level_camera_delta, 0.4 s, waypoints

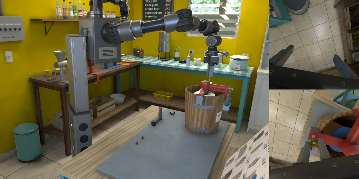R 475 322 1358, 0 100 0, 3 0 -100, 23. L -93 114 2141, 0 100 0, -45 0 89, 110. Base. Camera 640, 0 30 95, 100 -1 0

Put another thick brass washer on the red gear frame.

R501513499500500500477 L500500499 B500500500
